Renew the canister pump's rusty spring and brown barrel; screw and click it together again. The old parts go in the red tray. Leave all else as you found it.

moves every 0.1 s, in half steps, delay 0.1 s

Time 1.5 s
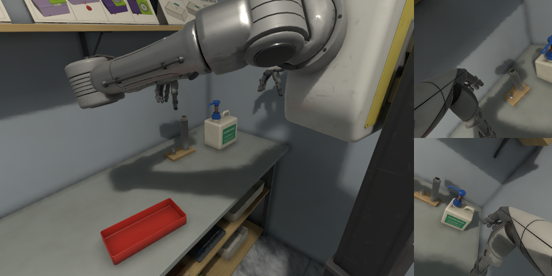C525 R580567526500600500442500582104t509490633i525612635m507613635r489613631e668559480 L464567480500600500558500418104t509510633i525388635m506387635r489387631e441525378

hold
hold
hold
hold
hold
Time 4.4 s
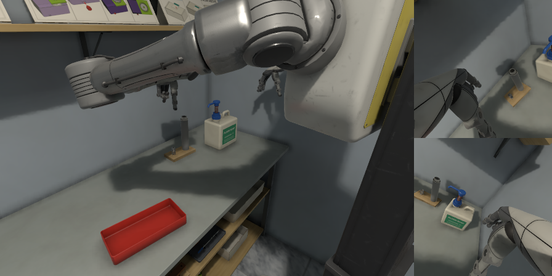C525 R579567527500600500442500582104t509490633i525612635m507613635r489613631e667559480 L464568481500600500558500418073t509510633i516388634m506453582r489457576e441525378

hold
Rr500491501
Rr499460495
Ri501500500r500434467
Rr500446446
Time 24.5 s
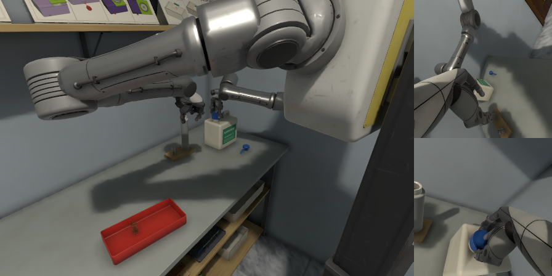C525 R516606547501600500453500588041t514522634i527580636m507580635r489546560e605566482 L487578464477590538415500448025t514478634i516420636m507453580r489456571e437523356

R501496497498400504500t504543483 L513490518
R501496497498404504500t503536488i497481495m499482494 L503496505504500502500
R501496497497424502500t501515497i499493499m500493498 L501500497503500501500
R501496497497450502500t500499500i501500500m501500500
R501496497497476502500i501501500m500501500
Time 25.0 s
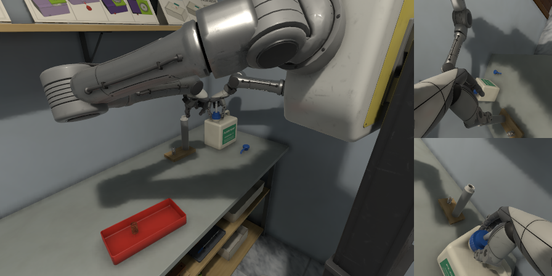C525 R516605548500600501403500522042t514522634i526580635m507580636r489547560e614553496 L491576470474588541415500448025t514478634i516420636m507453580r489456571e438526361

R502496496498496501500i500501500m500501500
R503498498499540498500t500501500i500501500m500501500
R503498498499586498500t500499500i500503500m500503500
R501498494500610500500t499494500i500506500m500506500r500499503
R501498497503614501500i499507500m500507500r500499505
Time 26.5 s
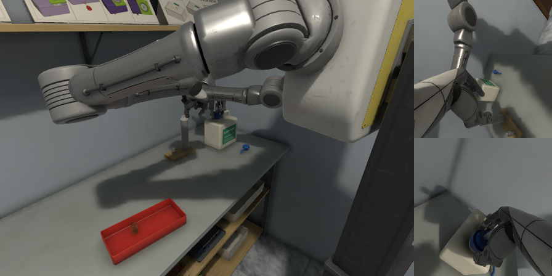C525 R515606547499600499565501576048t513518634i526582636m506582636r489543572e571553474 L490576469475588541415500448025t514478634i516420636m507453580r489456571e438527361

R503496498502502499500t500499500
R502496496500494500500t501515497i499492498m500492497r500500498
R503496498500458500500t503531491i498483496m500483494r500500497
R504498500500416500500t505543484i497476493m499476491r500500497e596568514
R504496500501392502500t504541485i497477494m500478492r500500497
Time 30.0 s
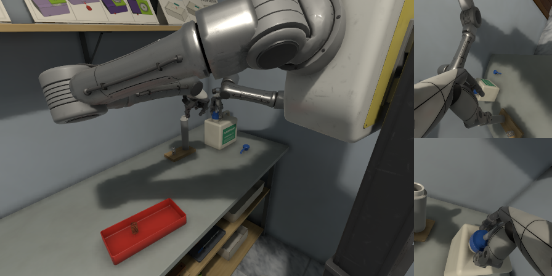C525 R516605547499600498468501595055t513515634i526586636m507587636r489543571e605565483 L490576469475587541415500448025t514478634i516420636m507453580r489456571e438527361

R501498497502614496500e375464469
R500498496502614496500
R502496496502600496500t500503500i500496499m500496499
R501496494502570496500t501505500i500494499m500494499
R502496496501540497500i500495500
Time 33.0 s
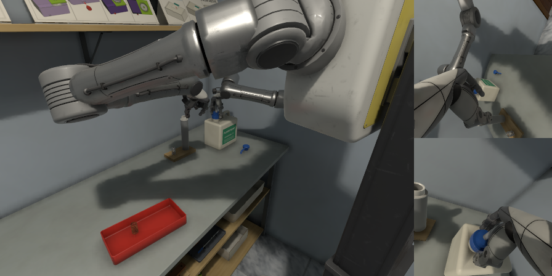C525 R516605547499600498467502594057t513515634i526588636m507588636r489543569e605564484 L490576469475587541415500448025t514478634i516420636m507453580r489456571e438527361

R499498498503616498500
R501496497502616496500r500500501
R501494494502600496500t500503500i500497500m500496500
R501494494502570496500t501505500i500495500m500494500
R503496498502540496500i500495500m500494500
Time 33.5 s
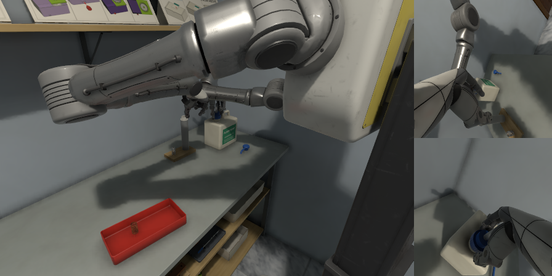C525 R515605547498600499559502581051t513517634i526584636m507584636r489543571e575556475 L490576469475588541415500448025t514478634i516420636m507453580r489456571e438527361

Rt501504500i500494500m500499500
Rt501504500i499500500m500500499
Rt500506499i499496499m500495498
R503496498500480500500t502523494i498488497m499487496r500500497e520512509
R503496498500436500500t504538487i498479495m499479494
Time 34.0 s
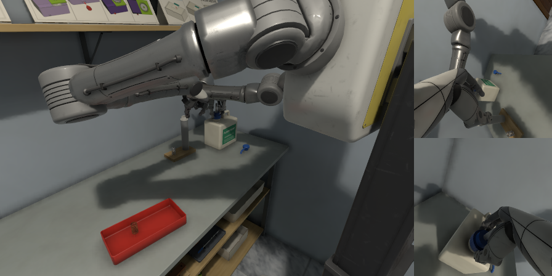C525 R515605547500600499567501574044t514522634i526582636m507582635r489543571e569551474 L490576469475587541415500448025t514478634i516420636m507453580r489456571e438527361

R504496500501402502500t504542484i498476494m499477492r500500497
R504496500501388502500t504541484i498476493m500477492r500500497e619556525
R504496500501386502500t504539486i497478494m500479493r500500497
R503496501499386503500t503534489i497481496m500482494r500500497
R502496499499386503500t502528492i498484497m500485496r500501497e596490549
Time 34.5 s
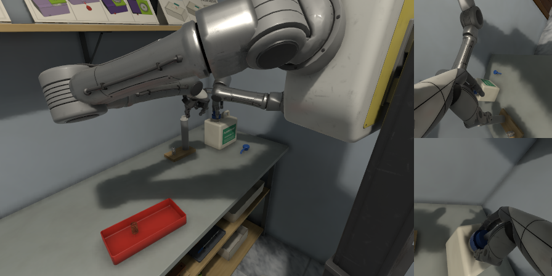C525 R516605547501600500483500598041t514523634i526580635m507580635r489543566e595565479 L490576469475587541415500448025t514478634i516420636m507453580r489456571e438527361

R502496499499386503500t501522495i499487498m500488497r500501497
R502496499498386504500t500516496i499490498m500490497r500501497
R502496499498386504500t500512498i499492499m500492498
R501496497498400504500t500507499i499495499m500495499
R501494497498432504500t500501500i500499500m500499500r500500501
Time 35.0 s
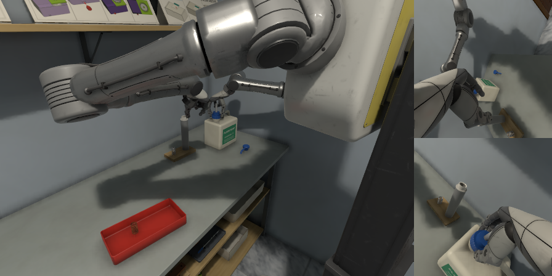C525 R516605547501600501407501536043t514522634i526580635m506581635r489545562e615556494 L490576469475588541415500448025t514478634i516420636m507453580r489456571e438526361

R501494497497462502500t500501500i500501500m500501500
R501494497498484501500t500501500
R501496497498516501500t500501500i500502500m500501500
R502498499500562500500t500501500m500501500
R502498499500596500500t500497499i500505500m500505500
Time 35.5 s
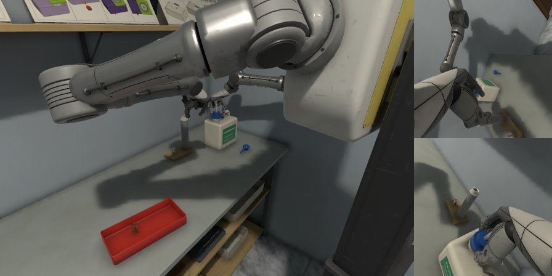C525 R516604547500600500402500522047t513519634i526582636m506582635r489545563e615550498 L490576469475588541415500448025t514478634i516420636m507453580r489456571e438526361

R501498497500610500500t499493499i500506500m501507500r500499504
R499498498503614501500t499495500i500504500r500499506
R499498498502616499500t500498500i500501500m500501500r500499506
R499498498502616499500i500498500m500498500r500500504
R499498498503616498500t500501500m500497500r500500503
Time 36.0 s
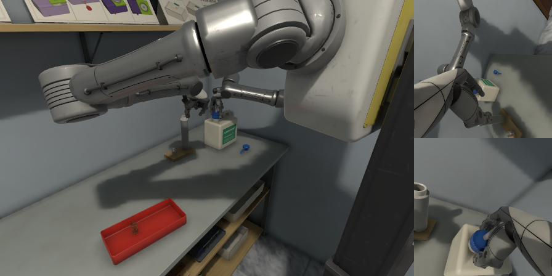C525 R516605547499600498465502594058t513514634i526587636m507588635r489543569e606564485 L490576469475587541415500448025t514478634i516420636m507453580r489456571e438526361

R501498497504616495500
R501498497502616496500e366444475
R502496496502604496500t500503500i500497500m500497500
R503494498502572496500t501505500i500495500m500495500
R503494498502542496500i500495500m500495500
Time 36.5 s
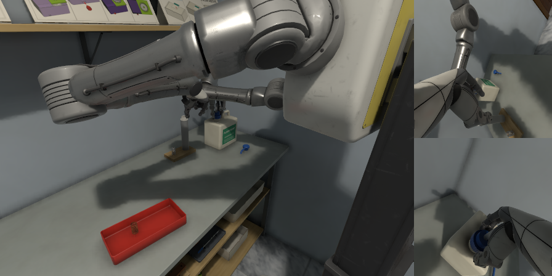C525 R515605547499600499558502581052t513516634i526584636m507585635r489543571e577556476 L490576469475588541415500448025t514478634i516420636m507453580r489456571e438527361

R505496497501520497500t501504500i500495500m500495500
Rt501503501i499500500m500500499
Rt500499500
Rt501512498i499492499m499492498r500500499
R503498498500482500500t502529492i498482496m499484496r500500497
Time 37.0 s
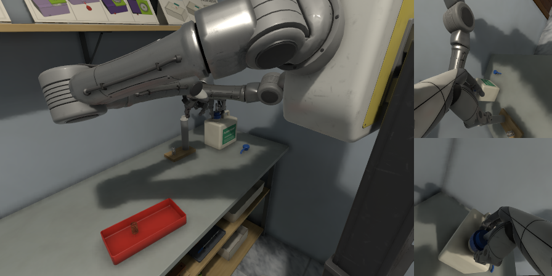C525 R515605547500600499568501573047t514520634i526583636m507583635r489543571e569551475 L490576469475587541415500448025t514478634i516420636m507453580r489456571e438527361

R504498500501440502500t505543484i498475493m499477492
R504496500501404502500t504541485r500500497
R504496500501388502500t504541485i498476494m500478493r500500497e620556526
R502496499501386502500t504538487i497478495m500480494r500500497
R502496499499386503500t503534489i497480495m500483494r500500497
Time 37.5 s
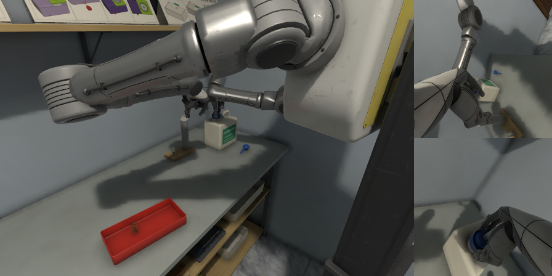C525 R516605547501600500506500600041t514523634i526580635m507580635r489544566e588563477 L490576469475587541415500448025t514478634i516420636m507453580r489456571e438526361

R502498499499386503500t502527493i498484497m500486496r500501497e599494549
R501498497499384503500t501520495i499487497m500489497r500501497
R501496497499384503500t500515497i499490498m500491498r500501497
R501498497498386504500t500513497i499491498m500492498
R501496497498398504500t500508499i499495499m500495499
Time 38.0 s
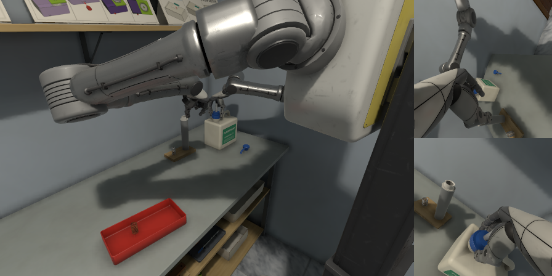C525 R516605547501600501417501555043t514522634i526580635m507580635r489545562e613560490 L490576469475587541415500448025t514478634i516420636m507453580r489456571e438527361

R501496497498428504500t500502500i500499500m500499500r500500501
R500496496498458504500t500501500i500501500m500501500
R502496496498482501500t500501500
R503496498497512499500t500501500i500502500m500502500
R502498499497556499500
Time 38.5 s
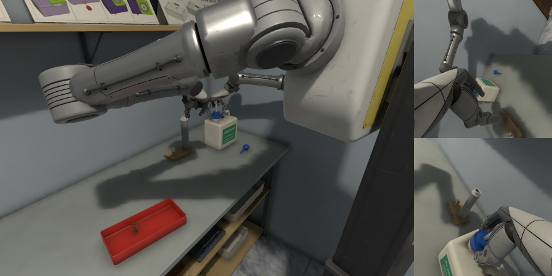C525 R516604547500600500401500512046t513520634i526582635m506582635r489545562e615549499 L490576469475587541415500448025t514478634i516420636m507453580r489456571e438527361

R501498497500592500500t500497500i500504500m500504500
R501498497503610501500t499494499i500505500m500506500r500499504
R501498497503614501500t499495500i500503500m500504500r500499506
R499498498502614499500t500498500m500501500r500499506
R499500498502616499500i500499500m500498500r500500505
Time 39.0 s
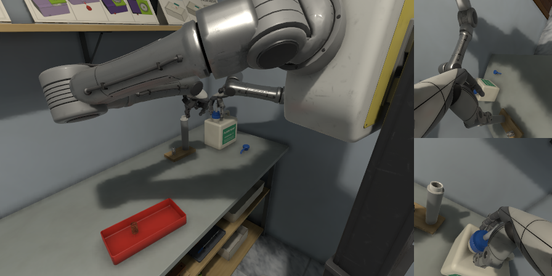C525 R516604547499600498445501583057t513514634i526587635m506588635r489544567e611561489 L490576469474587541415500447025t514478634i516420636m507453580r489456571e438526361

R499498498502616496500t500501500r500500503
R501498497502616496500
R501496497502616496500
R502498496502606496500t500502500i500498500m500497500r500500501
R501496494501576494500t501505500i500495500m500495500
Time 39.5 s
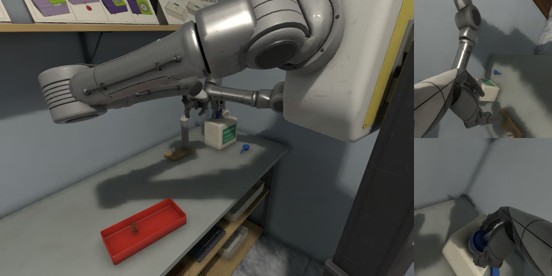C525 R515604548498600499545502589054t513515634i526586635m506586635r489544571e583560477 L490576469475588541415500448025t514478634i516420636m507453580r489456571e438527361

R504496495501544494500i500495500m500495500
R506496499501520497500t501504500i500495500m500499500
R506496499502506499500t501504500i500501500
R505496497
R503498498500486500500t501510498i499494499m500493498r500500499
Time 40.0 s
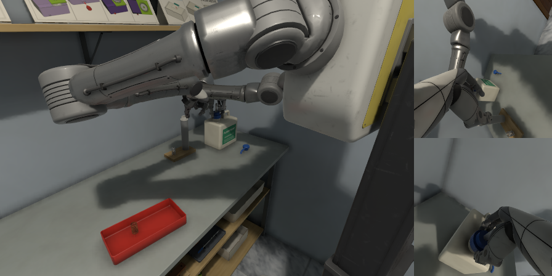C525 R515604547500600500568500573046t514520634i526582636m507583636r489544572e569551475 L490576469475588541415500448025t514478634i516420636m507453580r489456571e438527361

R504498500500446500500t502526493i498484497m500485496r500500497e563544515
R504496500500406500500t504540485i498476494m500478492
R504496500501388502500t504542484i498477494m500478492r500500497
R504496500499386503500t504542484i497476494m499478492r500500497e618536530
R503496501499386503500t504540486i497478495m499479493r500500497
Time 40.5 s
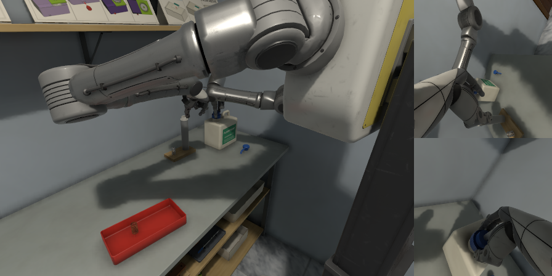C525 R516604547501600500508500600041t514523634i527580635m507581635r489544568e588563478 L490576469475587541415500448025t514478634i516420636m507453580r489456571e438527361

R502496499499386503500t503535488i497480495m500482494r500500497
R502496499499384503500t502529492i498484497m500485496r500500497e589474556
R502496499499384503500t501522495i498488498m500488497r500501497
R502496499498386504500t500517496i499490498m500491498r500501497
R502496499498396504500t500510498i499494499m501494499r500500499
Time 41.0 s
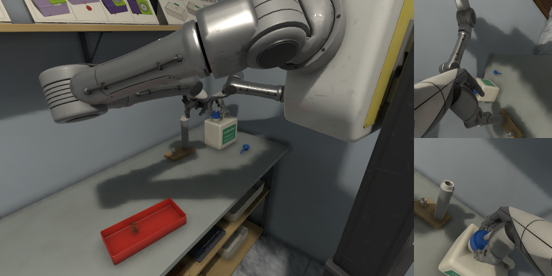C525 R516604547501600500418501557042t514522634i526580635m506581635r489544563e613560490 L490576469475587541415500448025t514478634i516420636m507453580r489456571e438526361

R501496497498424504500t500503500i500498500m500498500r500499501
R501496497498456504500t500501500i500501500m500501500r500499502
R501496497499480503500t500501500
R501496497500506500500t500501500i500501500m500501500
R501498497499552498500t500500499i500501500m500501500
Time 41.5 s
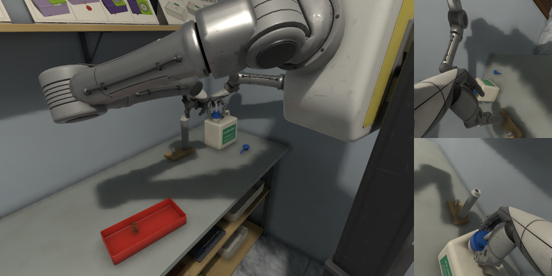C525 R516604547500600500401500512046t514520634i526582635m506582636r489544564e615548499 L490576469475587541415500448025t514478634i516420636m507453580r489456571e438527361

R501498497497590499500t500498500i500504500m500504500
R501498497501608502500t499493500i500507500m500506500r500500503
R501498497503614501500t499494500i500505500r500500505
R501498497502616499500t500497500i500501500m501502500r500500505
R501500497502616499500t500501500i500498500m501499500r500500504
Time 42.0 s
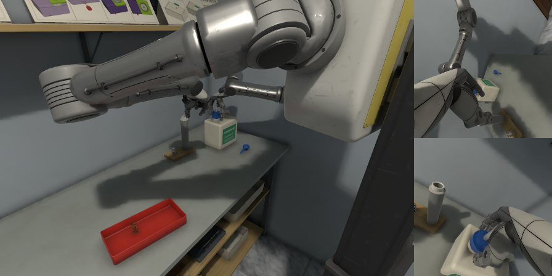C525 R516604547499600498443501582058t513514634i526588636m506588636r489543568e612561489 L490576469475587541415500448025t514478634i516420636m507453580r489456571e438526361

R499500498502616496500
R501500497502616496500m500498500
R501496497502616496500r500500501
R502496496502606496500t500502500i499498500m500498500
R502496496501578494500t501505500i499495500m500495500
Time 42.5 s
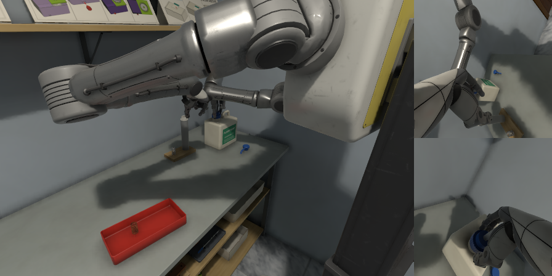C525 R515604547498600498543502590055t513515634i526586636m507586636r489543571e584560477 L490576469475588541415500448025t514478634i516420636m507453580r489456571e438526361

R503498498502548496500i500495500m500494500
R505496497501522497500t501504500i500495500m500494500
Rt501504500i500501500m500500499
hold
R503498498502490499500t500509499i499493499m500493498r500500499
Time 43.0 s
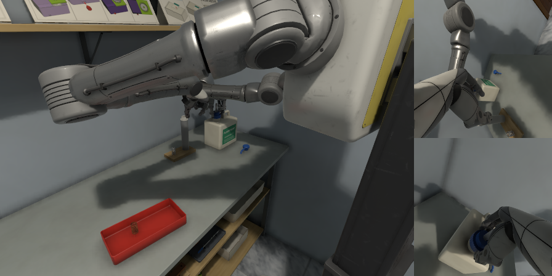C525 R515604547500600499568501573046t514520634i526583636m507582636r489543571e570551475 L490576469475588541415500448025t514478634i516420636m507453580r489456571e438527361

R503498501501450502500t502525494i499484497m499484496r500500497e558540513
R504496500501410502500t504539486i498476494m499477492
R504496500501388502500t504542484i498476494m499477492r500500497
R504496500501386502500t504541485r500500497e617538533
R502496499498386501500t504538486i498479494m500479493r500500497
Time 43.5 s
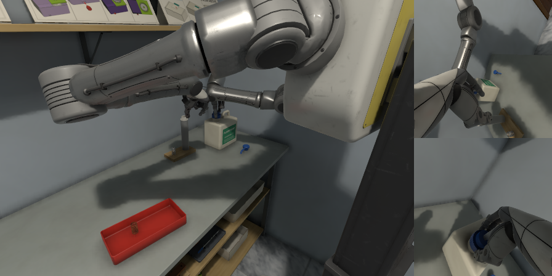C525 R516604547500600500510500600041t514523634i526580635m506580635r489543568e588562478 L490576469475587541415500448025t514478634i516420636m507453580r489456571e438527361

R502496499498386501500t503533490i498481496m500482495r500500497
R502496499499384503500t501526493i498485497m500486496r500501497e590474554
R501496497499384503500t501521495i498488498m500489497r500501497
R501498497498386504500t500515497i499491499m500491498r500501497
R501496497498394504500t500510498i499494499m500494499r500500499
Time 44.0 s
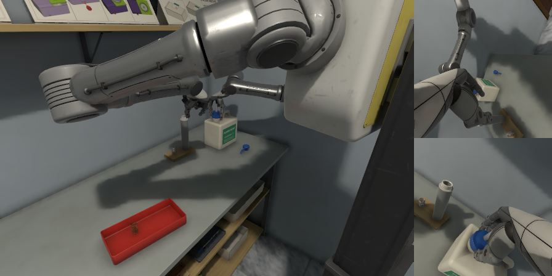C525 R516604547502600501419501558042t514522634i526581635m506580635r489544563e613559490 L490576469475587541415500448025t514478634i516420636m507453580r489456571e438526361

R501496497498422504500t500503500i500498500m500498500r500500501
R501496497498452504500t500501500i500501500m500501500
R502496496497478502500t500501500
R502496496t500501500i500501500m500501500
Ri500501500m500501500
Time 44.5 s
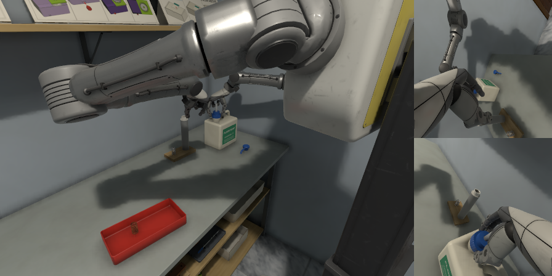C525 R516604547500600500401500511046t513520634i526582636m506582636r489545563e615548500 L490576469475587541415500448025t514478634i516420636m507453580r489456571e438527361

Rt500498500i500503500m500503500
Rt499493499i500506499m500507499r500499503
Ri500505500m500505500r500499505
Rt500497500i500502500m501502500r500499506
R502498499500510500500t500501500i500499500m501499500r500500505
R502500499500548500500m500498500
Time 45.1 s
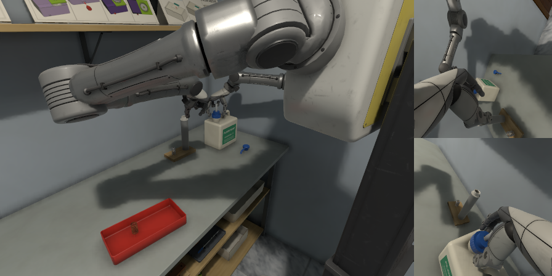C525 R516604547500600500401500511059t512513634i526588635m506588635r489543568e615548500 L490576469475587541415500448025t514478634i516420636m507453580r489456571e438526361

R503500498502586499500t500502500
R502498496502608499500
R500496496502614499500
R498498497502616499500
R499500498502614499500
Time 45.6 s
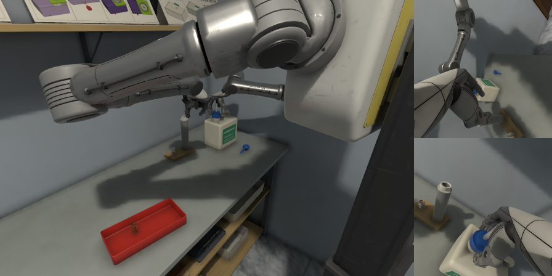C525 R516604547500600498434501575054t513516634i526586635m506586635r489544571e612560490 L490576469474587541415500448025t514478634i516420636m507453580r489456571e438526361

R501500497503614498500
R501500497502616496500
R501498497502616496500e368454469
R501498494502608496500t500501500i500498500m500498500
R502496496502582496500t501504500i500495500m500495500
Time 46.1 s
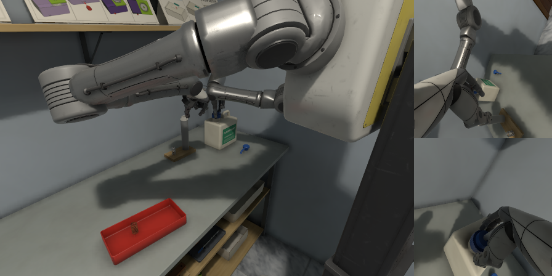C525 R515604548498600498532502595054t513516634i526586635m506586635r489544571e585560478 L490576469475588541415500448025t514478634i516420636m507453580r489456571e438526361

R502496496501550494500m500495500
R505496497501524497500t501504500i500495500m500495500
Rt501504500i500500501m500500499
Ri500501500
R503498498500492500500t500507499i499495499m500495499
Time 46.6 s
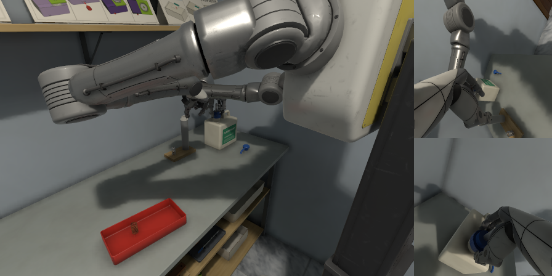C525 R515604547499600500568501573046t514520634i526582636m507582636r489544571e570551476 L490576469475588541415500448025t514478634i516420636m507453580r489456571e438527361

R504498500500454500500t502523495i498486497m500486497r500500498
R504496500500412500500t504538487i498478494m500478493r500500497
R504496500500390500500t504542485i498477494m500477492r500500497e618560528
R504496500501386502500t504542484i498476494m499477492r500500497
R503496498499386503500t504541485i497478495m499478493r500500497
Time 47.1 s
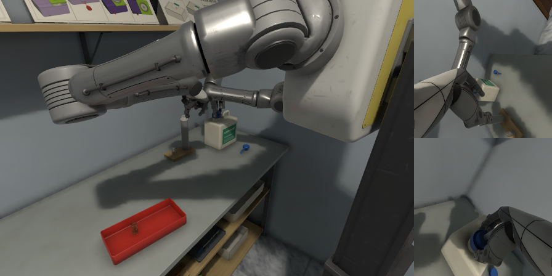C525 R515604547501600499522500597041t514523634i526580635m507580635r489544568e587562478 L490576469475588541415500448025t514478634i516420636m507453580r489456571e438527361

R502496499499386503500t503536488i497481496m500481494r500500497e604494546
R502496499499384503500t502530491i497484497m500484495r500501497
R502498499499386503500t501523494i498487497m500487496r500501497
R502498499498386504500t501517496i499490498m500490497r500501497
R502496499498390504500t500511498i500494499m501493498
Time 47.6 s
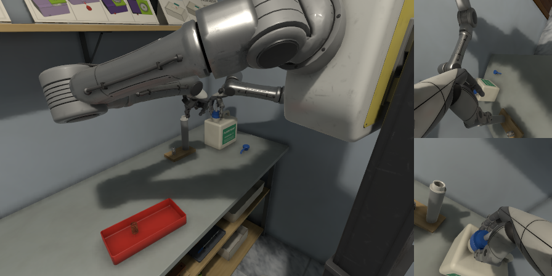C525 R516604547501600500427501568042t514522634i525580635m506580635r489545563e613560490 L490576469475587541415500448025t514478634i516420636m507453580r489456571e438526361

R502496499498418504500t500504500i500498500m500498500r500500501
R501496497498450504500t500501500i500501500m500501500
R501496497498476501500t500501500
R501496497498500501500t500501500i500501500m500501500
R503498498497544499500t500501500i500502500m500501500
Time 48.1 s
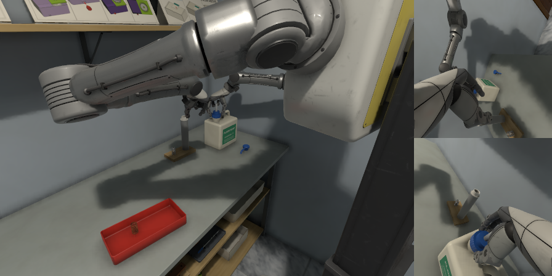C525 R516604547500600500401500511046t513519634i526581635m506581635r489545563e615547500 L490576469475587541415500448025t514478634i516420636m507453580r489456571e438526361

R503500498499584498500t500499499i500504500m500503500
R501498497502606499500t499494499i500507500m500507500r500499503
R499496498503614501500t499495500m501507500r500499505
R499498498503616501500i500502500m501503500r500499506
R499500498502616499500t500500501i500499500m501499500
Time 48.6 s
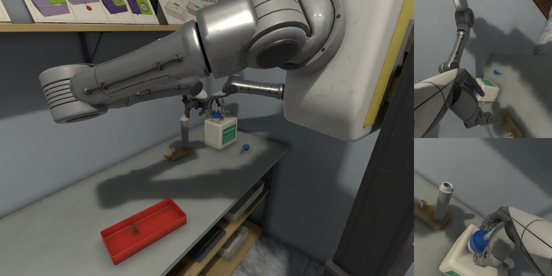C525 R516603547500600498432501573057t513515634i526588635m506588635r489544566e613559491 L490576469475587541415500448025t514478634i516420636m507453580r489456571e438526361

R501500497503616498500t500501500i500498500m500497500r500500503
R501498497502614496500
R501496497502614496500e369458468
R501496497502612496500t500501500i500499500m500498500
R502496496502586496500t501504500i500495500m500495500
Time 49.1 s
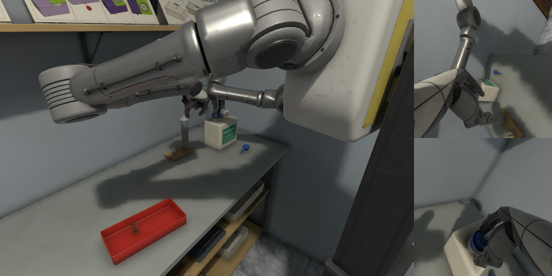C525 R516604547498600498529502596055t513516634i526587635m507586636r489544571e586560479 L490576469475588541415500448025t514478634i516420636m507453580r489456571e438526361

R501496494502554496500m500495500
R505496497501526497500t501504500i500495500m500495500
Rt501504500i499500500m500499500
R505496497502502499500i499500500
R503496498502496499500t500504500i499497500m500496499
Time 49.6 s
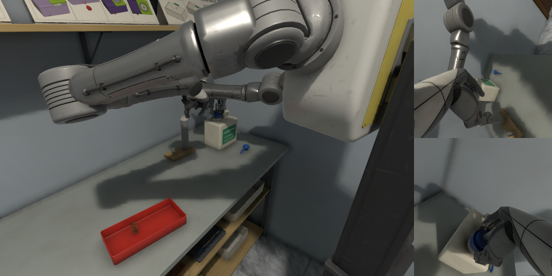C525 R515604547499600499568501573046t514520634i526582636m507582636r489544571e570551476 L490576469475588541415500448025t514478634i516420636m507453580r489456571e438527361

R502496499500462500500t501521496i499487498m500487497r500500498
R503498501500424500500t503536488i498479495m499480493r500500497e586556517
R504498500501402502500t504541484i498476493m499477491r500500497
R504496500499398503500t504539486i498479495m499480493r500500497
R503496501499398503500t503538487i498478495m500479493r500500497e603522533
